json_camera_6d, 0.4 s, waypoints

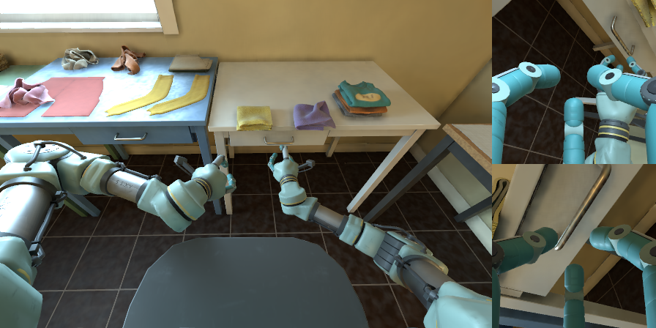R 140 -43 783, -2 -65 76, 0 76 65, 32, tips 0 -24 147, 21 12 147, -21 12 147. L -67 25 589, 24 -22 95, 16 -95 -26, 27, tips 0 21 146, 19 -11 146, -19 -11 147. Base. Head 0 49. Camera 1294, 0 -66 -75
{"right": {"position": [0.140, -0.043, 0.783], "rotation": [1.000, -0.019, 0.015, 0.005, 0.756, 0.654], "gripper": 0.032, "thumb": [0.000, -0.024, 0.147], "index": [0.021, 0.012, 0.147], "middle": [-0.021, 0.012, 0.147]}, "left": {"position": [-0.067, 0.025, 0.589], "rotation": [-0.958, -0.214, 0.189, 0.161, -0.952, -0.259], "gripper": 0.027, "thumb": [0.000, 0.021, 0.146], "index": [0.019, -0.011, 0.146], "middle": [-0.019, -0.011, 0.147]}, "base": [0.000, 0.000, 0.000], "head": [-0.001, 0.850]}

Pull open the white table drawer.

{"right": {"position": [0.145, -0.090, 0.847], "rotation": [1.000, 0.000, -0.001, 0.001, 0.734, 0.679], "gripper": 0.032, "thumb": [0.000, -0.024, 0.147], "index": [0.021, 0.012, 0.147], "middle": [-0.021, 0.012, 0.147]}, "left": {"position": [-0.067, 0.025, 0.589], "rotation": [-0.958, -0.214, 0.190, 0.161, -0.952, -0.259], "gripper": 0.027, "thumb": [0.000, 0.021, 0.147], "index": [0.019, -0.011, 0.146], "middle": [-0.019, -0.011, 0.147]}, "base": [0.000, 0.000, 0.000], "head": [-0.001, 0.848]}
